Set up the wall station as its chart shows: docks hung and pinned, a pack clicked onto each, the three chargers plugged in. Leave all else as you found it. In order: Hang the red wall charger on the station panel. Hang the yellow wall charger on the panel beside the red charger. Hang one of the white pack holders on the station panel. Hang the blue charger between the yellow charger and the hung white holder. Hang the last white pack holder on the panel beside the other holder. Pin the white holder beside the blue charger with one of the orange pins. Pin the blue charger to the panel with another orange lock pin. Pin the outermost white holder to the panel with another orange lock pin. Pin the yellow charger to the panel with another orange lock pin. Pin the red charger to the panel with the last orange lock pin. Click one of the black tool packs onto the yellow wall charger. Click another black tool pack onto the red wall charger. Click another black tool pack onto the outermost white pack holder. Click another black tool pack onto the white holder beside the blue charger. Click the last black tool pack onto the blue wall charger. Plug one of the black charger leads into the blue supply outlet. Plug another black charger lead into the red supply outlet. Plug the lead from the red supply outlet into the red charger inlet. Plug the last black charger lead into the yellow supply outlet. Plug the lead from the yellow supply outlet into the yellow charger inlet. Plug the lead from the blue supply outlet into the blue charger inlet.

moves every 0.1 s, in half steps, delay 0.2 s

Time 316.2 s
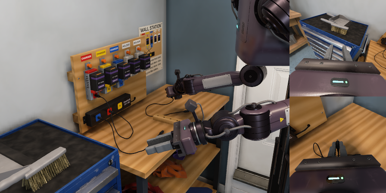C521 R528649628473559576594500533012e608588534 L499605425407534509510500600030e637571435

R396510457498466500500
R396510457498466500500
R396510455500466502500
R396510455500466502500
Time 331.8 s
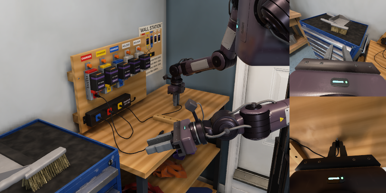C521 R540670644500600500565500576012e588583575 L499605425407534509510500600030e637571435

hold
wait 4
R501496496
hold
hold
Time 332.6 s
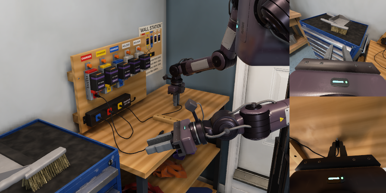C521 R540670644500600500565500576012e588583575 L499605425407534509510500600030e637571435

hold
R498500502
R493502507
R484504513
R476506518
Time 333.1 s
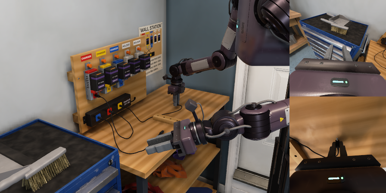C521 R540670644500600500565500576012e588582576 L499605425407534509510500600030e637571435

R473508520
R473510522
R475510520500500500500
R480510517
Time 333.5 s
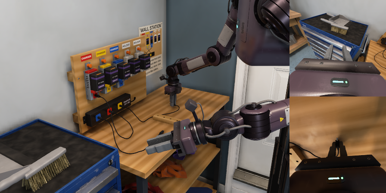C521 R535672648500600500565500576012e582578582 L499605425407534509510500600030e637571435

R489508510
R498506500
R503504495e474468518
hold
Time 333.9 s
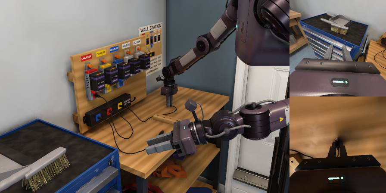C521 R530675652500600500565500576012e571567592 L499605425407534509510500600030e637571435

R503500495500500498500
hold
hold
R503500495500500500540
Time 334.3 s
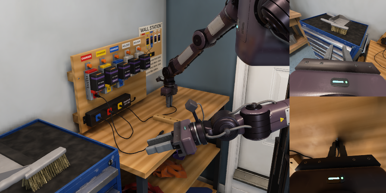C521 R530676652500600500565500576012e568563594 L499605425407534509510500600030e637571435

R503500495500500500540
R503500495500500500540
R503500495500500500540
R503500495500500500540
R501500494500500500534
hold
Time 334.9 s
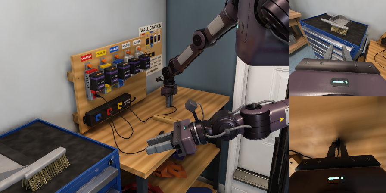C521 R531676652500600500564500576023e568563594 L499605425407534509510500600030e637571435

hold
hold
hold
hold
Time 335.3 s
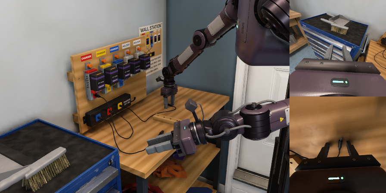C521 R531676652500600500565500576056e568563594 L499605425407534509510500600030e637571435

hold
hold
hold
R502486498e532534483
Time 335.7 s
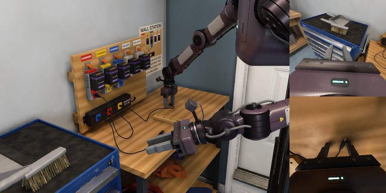C521 R531676652500600500565500576056e568563594 L499605425407534509510500600030e637571435

R501472496500500500478
R505464493507504505500
R505464495516510512500
R507472495523512515500
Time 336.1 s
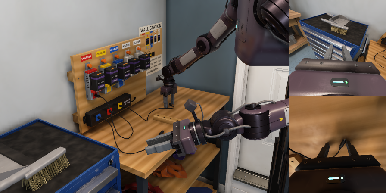C521 R530674652501600500564500576057e574569591 L498605425407534509510500600030e637571435

R507480495525514518500
R505486495528516522500
R506486497530516522500
R506484497530516522500
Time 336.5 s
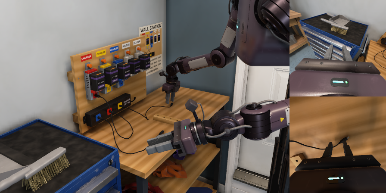C521 R531668651491598515571496570034e589582578 L499605425407534509510500600030e637571435

R506482497528516522500
R508482497528516522500
R507484495529514520500
R509484495529516520500
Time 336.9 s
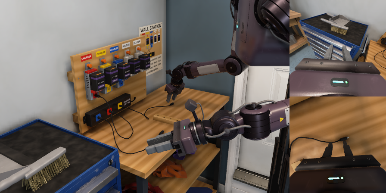C521 R532665651478590537580494560034e602587567 L499605425407534509510500600030e637571435

R508482497530516522500
R508482497527514520500
R509484495525512518500
R507486495521512515500
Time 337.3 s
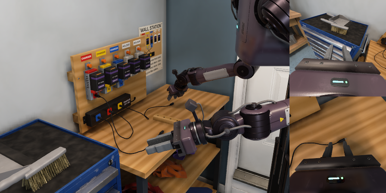C521 R534661650471576559587496548034e610588559 L499605425407534509510500600030e637571435

R507490495516510512500
R504492497511506508500
R504496497507504505500
hold
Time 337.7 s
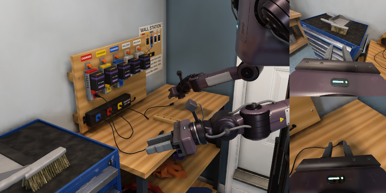C521 R535659650469562572592499540034e612588553 L499605425407534509510500600030e637571435

hold
R496490488502496500500
R490480473500492500500
R480466450498486498500
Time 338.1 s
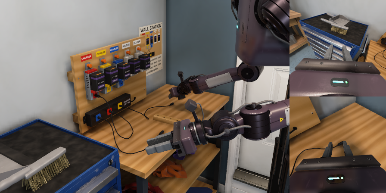C521 R535658650469559574592500539034e611588552 L499605425407534509510500600030e637571435

R471454432497480496500
R465448420497476494500
R463446417497474494500
R461444415497472494500
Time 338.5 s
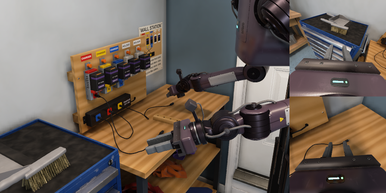C521 R531652640462560570588499548034e617588548 L499605425407534509510500600030e637571435

R463444415495474495500
R463446415495474495500
R463446415497474496500
R463444415497474496500
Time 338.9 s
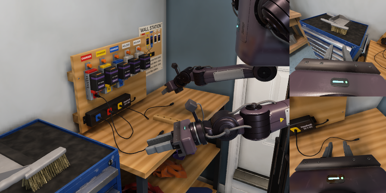C521 R522639621452564560576497565034e624585543 L499605425407534509510500600030e637571435

R463444415495474495500
R463444415495474495500
R463446417497474494500
R465446416497474496500
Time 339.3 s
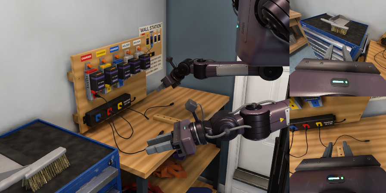C521 R514627602444568547562496579034e627584542 L499605425407534509510500600030e637571435

R465444414495472497500
R464444412495472495500
R465444414497474494500
R465444414497474494500
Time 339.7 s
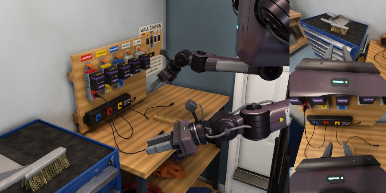C521 R505615583438571533544497590034e626585543 L499605425407534509510500600030e637571435

R465444416495474495500
R470450422495476497500
R473454429495480497500
R479462443497484496500
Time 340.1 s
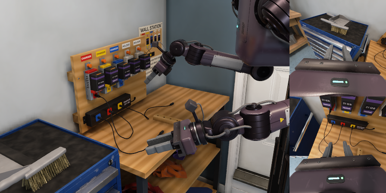C521 R497603564436574519526498597034e618587550 L499605425407534509510500600030e637571435

R485470456498486498500
R489480471498490498500
R495488481498494498500
R498494490
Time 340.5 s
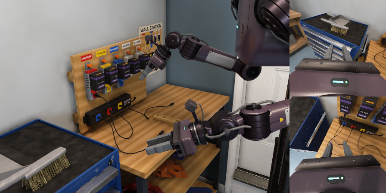C521 R492595551436576509513499599034e609589555 L499605425407534509510500600030e637571435

hold
hold
hold
hold
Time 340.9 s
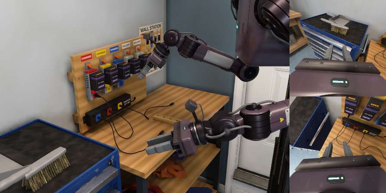C521 R491593549436577506510500600034e606589554 L499605425407534509510500600030e637571435

hold
R504500501
hold
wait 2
B500500498
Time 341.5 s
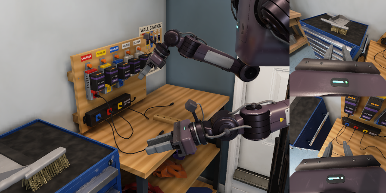C521 R491594549436577506510500600034e607589554 L499605425407534509510500600030e637571435

B501499492
B502498484
B503497475
R501500504 B505496466
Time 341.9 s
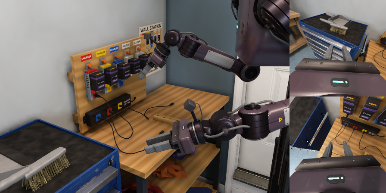C521 R492594551436577508512500599034e607589554 L498605427407534511512499599030e636571435

B506495458
B506495451
B507494445
B508493439
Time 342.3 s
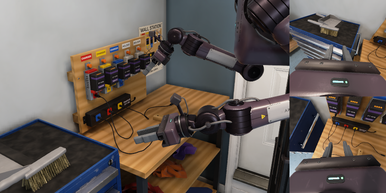C521 R498594566438577515523500597034e612589556 L489605442409534521523500597030e629571435

B508492434
B508492429
B509491425
B510491422
